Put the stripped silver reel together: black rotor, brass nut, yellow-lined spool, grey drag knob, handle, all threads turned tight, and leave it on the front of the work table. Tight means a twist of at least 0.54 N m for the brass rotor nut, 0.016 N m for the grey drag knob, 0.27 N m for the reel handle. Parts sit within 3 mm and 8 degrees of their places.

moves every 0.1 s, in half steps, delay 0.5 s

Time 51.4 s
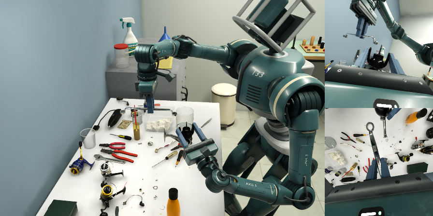C529 R488635486504600500494501400012e519597550 L516647478457457579589490544056e611693441

L500500500
hold
hold
hold
hold
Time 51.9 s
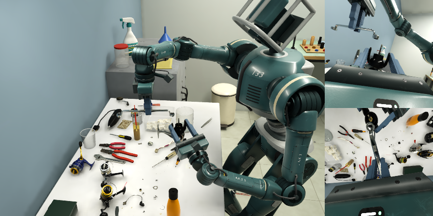C529 R487637486503600500498500400012e519598550 L512650486456457579589490544056e608694443

R505500503500504500500
R512502508500510500500
R518504513499518497500
R524506516499522497500
R523508517499524497500
R520508518499526497500
R517510519501530498500
R512514521500532500500e493496534
R509516522500532500500
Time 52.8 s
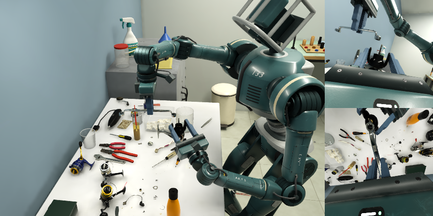C529 R490637488504600499488500401012e517598556 L512650486456457579589490544056e608694443

R509514522501532498500
R510516520501532498500
R511516519500528500500
R507516512502518501500
R504516506502508501500
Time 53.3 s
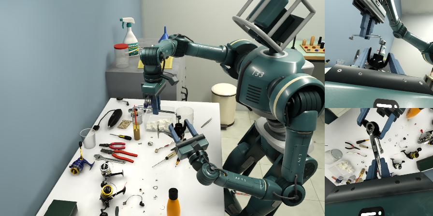C529 R494641493505600498461500408012e514598566 L512650486456457579589490544056e608694443

R502516501500504500500
R500510500
R500504500
hold
hold
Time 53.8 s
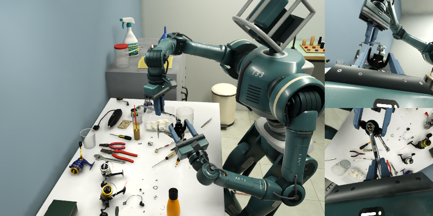C529 R497645497504600497440501420012e513600571 L512650486456457579589490544056e608694443

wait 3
R501494498507498508500
R504488497512496517500
R504486495513494519500
R502490496512496517500
R503496495508498511500
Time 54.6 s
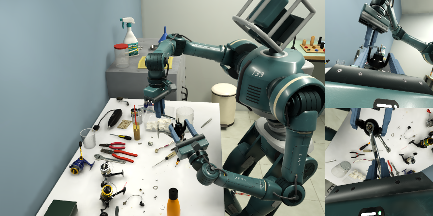C529 R497647498504600497439500421012e513601572 L512650486456457579589490544056e608694443

R504502497
hold
hold
hold
R497502505
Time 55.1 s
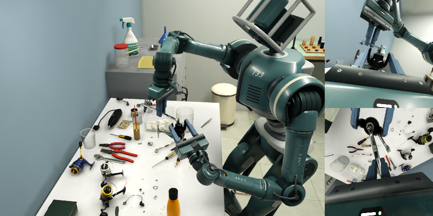C529 R497645496491599507442500419012e515596566 L512650486456457579589490544056e608694443

R494502508
R491500505
R492500498
R496500500
R500502504501504503500
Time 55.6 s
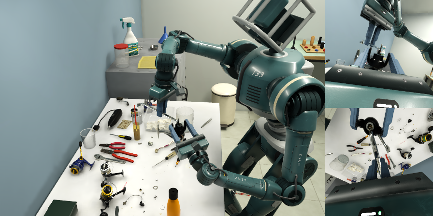C529 R498645497490599507442500418012e515596567 L513650486456457579589490544056e608694443

hold
R499504502498504499500
R501508503496504494500
R500512504495506491500
R502512505492508489500
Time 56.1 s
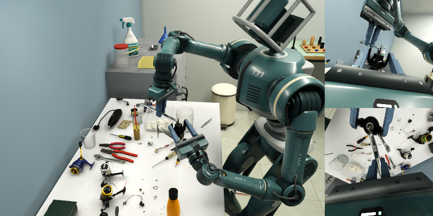C529 R497645497491599507442500419012e515596567 L512650486456457579589490544056e608694443

R504510506490510489500
R503506504
hold
R500500500500500500500
hold
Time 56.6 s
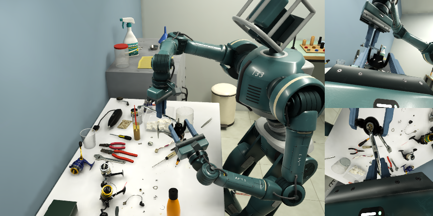C529 R497648498498600502438501422012e514599570 L512650486456457579589490544056e608694443

R503498504500508500500
R521498521500542500500
R542498538500578500500
R557498538502594501500e505474545
R563496526503596499500e509470528
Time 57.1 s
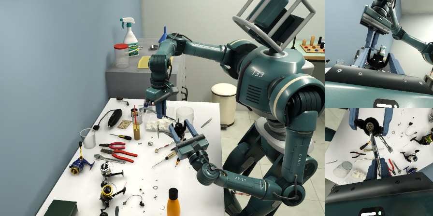C529 R498649498501600500436501423012e513600572 L512650486456457579589490544056e608694443

R567496512503598499500e511468514
R568498501503596499500e511470501
R567498485501596498500e512468484
R559498475501592498500e515468474
R534498481501558498500
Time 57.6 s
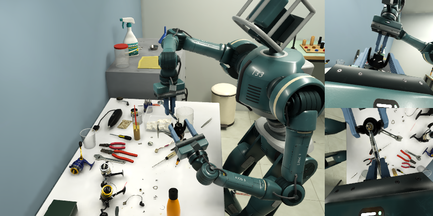C529 R510648506501600499402501480012e514595581 L512649486457457579589491544056e608693443

R510498494500520500500
hold
hold
R498498499
R498494499
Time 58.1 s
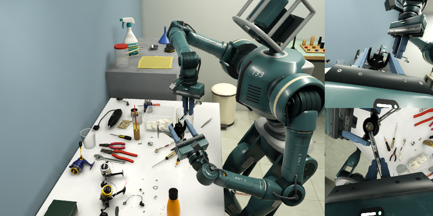C529 R526648502502600500417502555012e517588577 L512650486456457579589490544056e608694443

R496490503499494502500
R476492513495460502500
R451498523492424503500
R435502520495410502500
R432502507497408501500
R435502493498408499500
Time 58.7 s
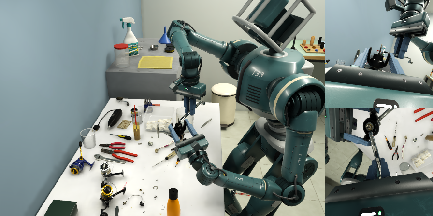C529 R525647502501600499416502555012e517587577 L512650486456457579589490544056e608694443

R435502482499408502500e492522476
R439500471499406502500e495516460
R446500461497406501500e498516448
R454502452497406501500
R462500444499408502500
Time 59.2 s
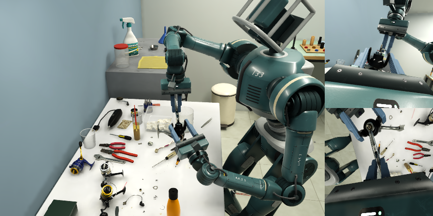C529 R509647505503600496402502478012e514597582 L513650486456457579589490544056e608694443

R477498438499408502500
R487498439497414501500
R495498460497444501500
R500500487
hold
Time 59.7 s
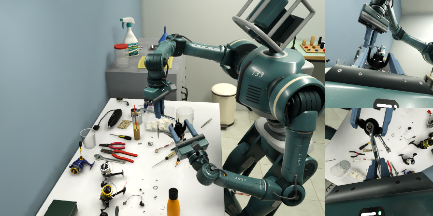C529 R494647494505600498456501410012e513602567 L512650486456457579589490544056e608694443

hold
hold
hold
hold
hold
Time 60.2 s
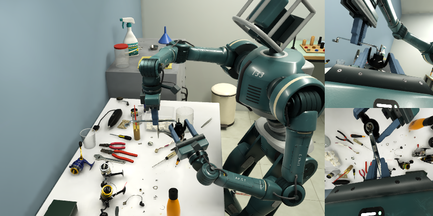C529 R493647486505600499496499400012e516603556 L512650486456457579589490544056e608694443

R501494498500498509500
R504488497499496520500
R505484498500494524500
R505486498500496522500
R505496498501498512500
R503504499
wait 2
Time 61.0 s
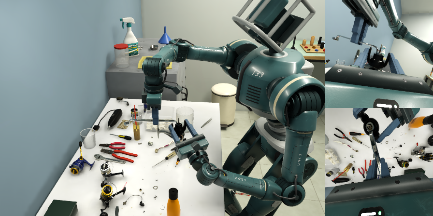C529 R493646485495600499498499400012e516600558 L512650486456457579589490544056e608694443

hold
R496500503
R492500503
R492500498
R495500493501500503500
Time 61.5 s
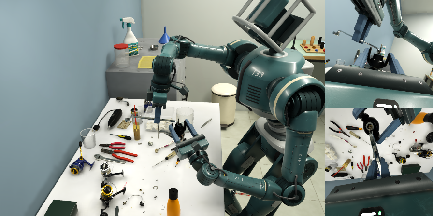C529 R494645485488599499500499400012e516599558 L513650486457457579589490544056e608694443

R496500498
R497500505
R497502505499504502500
R499504502501504498500
R499506502501504494500
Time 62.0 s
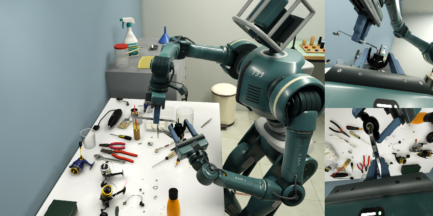C529 R493645485489599500500500400012e516600558 L512650486456457579589490544056e608694443

R500508504499504488500
R499510506498508486500
R499512506501510485500
R500508504500506491500
hold
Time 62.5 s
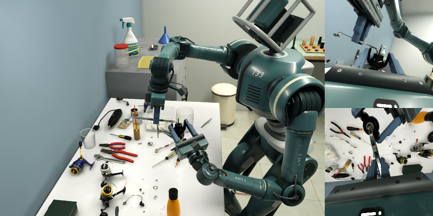C529 R493646485491600500498500400012e516600558 L512650486456457579589490544056e608694443

hold
hold
R506500534500548500500
R516498568503596499500
R532498573503608499500e491480580
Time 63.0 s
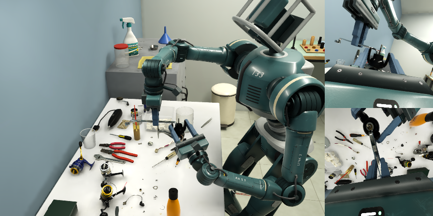C529 R493649487501600499492499400012e515603558 L513650486457457579589490544056e608694443

R546498562503608499500e497476572
R559498548503608499500e503474559
R568498539503610499500
R574496522503610499500
R577496506503610499500
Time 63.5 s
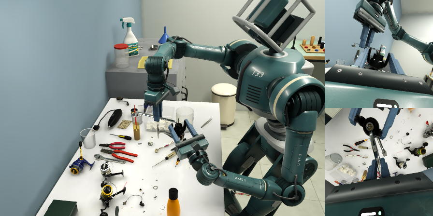C529 R497649498501600499440500420012e513601571 L512650486456457579589490544056e608694443

R575496487503610499500
R565496476501602498500
R538498481501566498500
R511498492500526500500
hold
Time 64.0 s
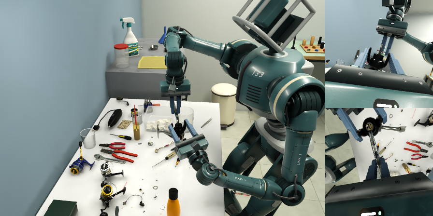C529 R516648506501600500401501511012e515593581 L512650486457457579589490544056e608694443

hold
hold
R498492499502500501500
R495488502503492499500
R468488511504452500500e498504504
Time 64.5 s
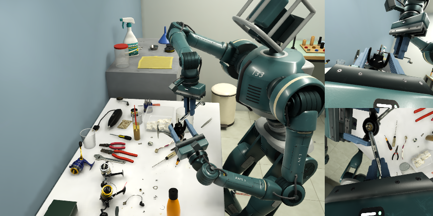C529 R526648502502600500418502557012e516589577 L512650486456457579589490544056e608694443

R439492522505410498500e491518509
R423496517507392499500e489526499
R420496500506388501500e493524483
R424494479505386503500e495520464
R429494464506386505500e498516453
R438496448504386506500e504510446
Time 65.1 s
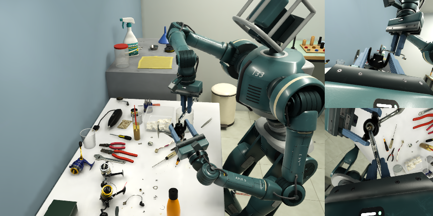C529 R519646505503600504403502524012e516591578 L513650486457457579589490544056e608693443

R451496435501386507500
R469496425499386506500
R484498426498394504500
R495502451499432502500
R501506483
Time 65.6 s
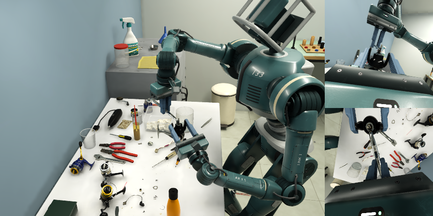C529 R498645499493599508433501425012e515596568 L512650486456457579589490544056e608694443

R503504499
hold
hold
R496500503
R491500505
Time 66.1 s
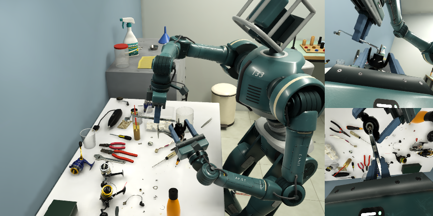C529 R494645485487599500500500400012e516599558 L512650486456457579589490544056e608694443

R491500500
R494500495
R496500498
R497500505498502504500
R497500505499502502500
R499502502501502498500
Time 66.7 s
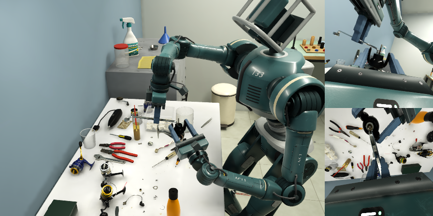C529 R493646485488599500499500400012e516600558 L512650486456457579589490544056e608694443

R499506502501504494500
R500510504501504489500
R499512506500506487500
R499512506500510487500
R500506504500506491500
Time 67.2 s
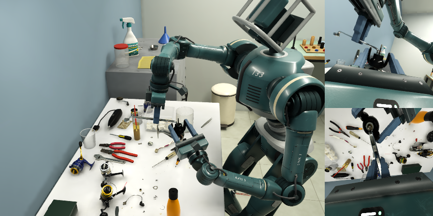C529 R493646485489599500498500400012e516600558 L512650486456457579589490544056e608694443

R499502502
R500500500500500500500
hold
R501500507500508500500
R508500535500548500500
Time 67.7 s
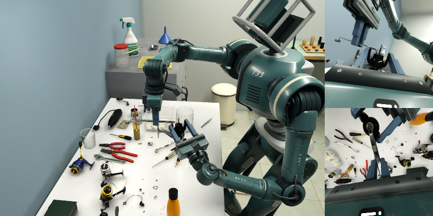C529 R493649486500600500492500400012e515603558 L512650486457457579589490544056e608694443

R516498563502588501500
R533498571503606499500
R547498564504608497500e497480572
R560498551503608499500e503474559
R570496538503610499500e506472547
R578496522504610497500e508472526
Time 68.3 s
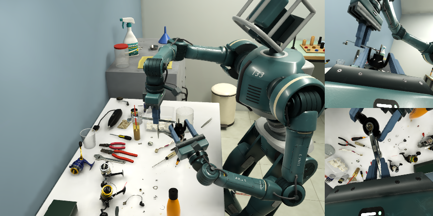C529 R495649494500600499458499409012e513602566 L512650486457457579589490544056e608694443

R579496507504610497500e510468507
R578498486503610499500e513464486
R570496474503602499500
R541492480504562497500
R508488493504516497500
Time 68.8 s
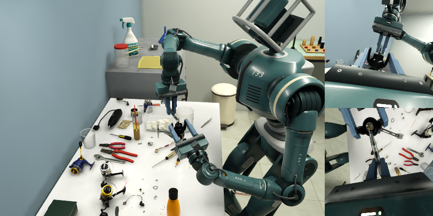C529 R512648506501600500401501490012e514596581 L513649486457457579589491544056e608693443

R468488511504456497500
R438492523504410497500
R423496517505392498500
R420496500506388501500
R422494478507384503500e499512464
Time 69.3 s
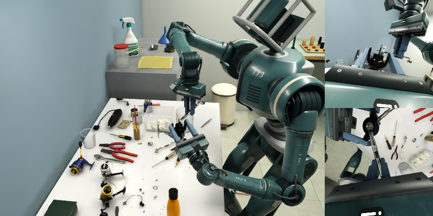C529 R525647502503600502416501554012e517589576 L512650486456457579589490544056e608694443

R427494463506384505500e503506453
R440494449504386506500e504508449
R453494436501386507500e506510445
R467496425499386506500e509510444
R483500425498394504500
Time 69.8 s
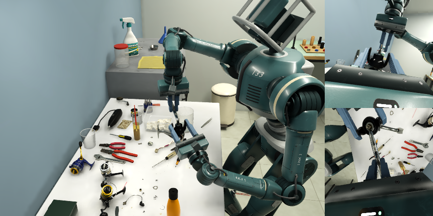C529 R505646504498600508408502460012e514596574 L512650486456457579589490544056e608694443

R496504452499432502500
R502506481
hold
hold
hold
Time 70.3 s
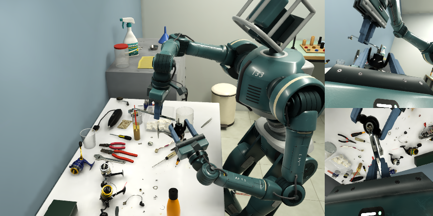C529 R494645487487599502489500401012e516599560 L512650486456457579589490544056e608694443

R496500503
R491500505
R492500498500500500500
R494500495
R496500498
R497500505498502504500
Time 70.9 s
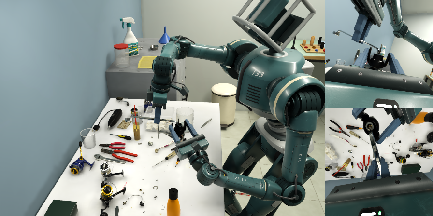C529 R494645485487599500500500400012e516599558 L513650486456457579589490544056e608694443

R497502505499504502500
R498504504501502498500
R499508502501502494500
R500510504501504489500
R499514506500508487500
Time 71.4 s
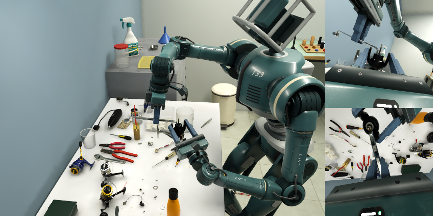C529 R493645485488599500499499400012e516600558 L512650486456457579589490544056e608694443

R499514506500510487500
R500508504500506491500
hold
R500500500
hold
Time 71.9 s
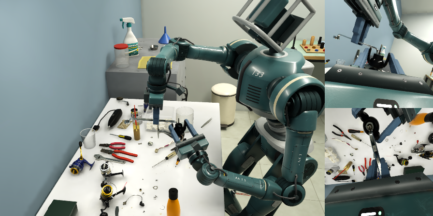C529 R493648486497600500495500400012e515602558 L513650486456457579589490544056e608694443

hold
R500494500501502507500
R500486500501500512500
R503480495500492518500
R505480489500484522500
R504488491499488515500
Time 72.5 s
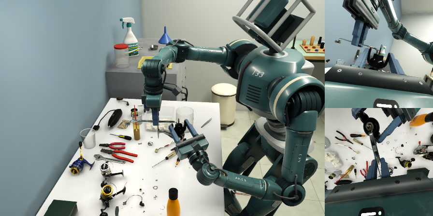C529 R493649487502600500492500400012e515603558 L512650486456457579589490544056e608694443

hold
hold
R500500500500500500500
hold
R503502499
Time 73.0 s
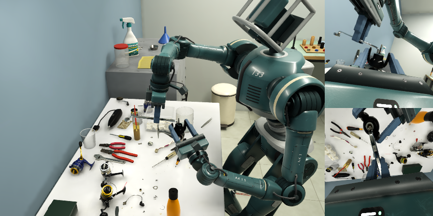C529 R494645485486599500500500400012e516599558 L513649486457457579589491544056e608694443

R503506499
hold
hold
hold
R496500503
R491500505
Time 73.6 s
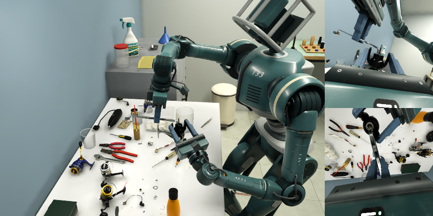C529 R494645485486599499500499400012e516599558 L513650486457457579589490544056e608694443

R491500500
R494500495
R496500498501500503500
R497500505
R497500505499504502500
R498502504501504498500
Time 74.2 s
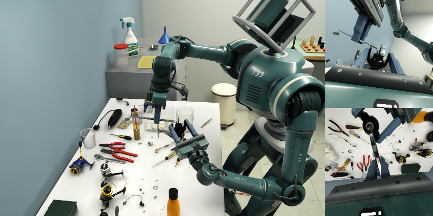C529 R493646485487599499499499400012e516600558 L512650486456457579589490544056e608694443

R499508502501504494500
R499510502501504489500
R499512506500506487500
R499512506498510486500
R500506504500506491500
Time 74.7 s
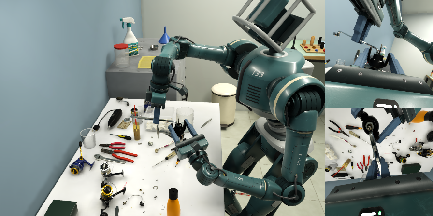C529 R493646485488599499498499400012e516600558 L512650486456457579589490544056e608694443

hold
R500500500500500500500
hold
hold
R500498500
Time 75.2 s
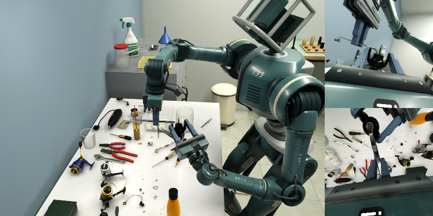C529 R493649486500600499492499400012e515603558 L512650486456457579589490544056e608694443

R505498518500526500500
R511498552502570501500
R524498569503600499500
R541498568503606499500
R555498557503608499500e499478566
